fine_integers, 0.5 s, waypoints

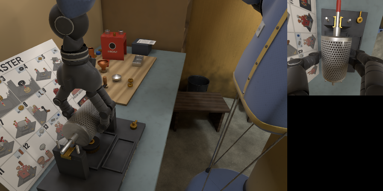R 642 280 931, 0 0 -100, -100 9 0, 73, tips 0 -48 176, 15 47 178, -15 48 178. Camera 420 673 1293, 13 -83 -55, -98 -18 3
64186,28042,93092,21155,-23187,33,7258,0,-4756,17608,1517,4750,17787,-1517,4756,17793

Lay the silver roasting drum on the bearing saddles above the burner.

64113,27883,92289,21051,-23274,17,5787,0,-1664,16911,1517,2290,17386,-1517,2198,17381
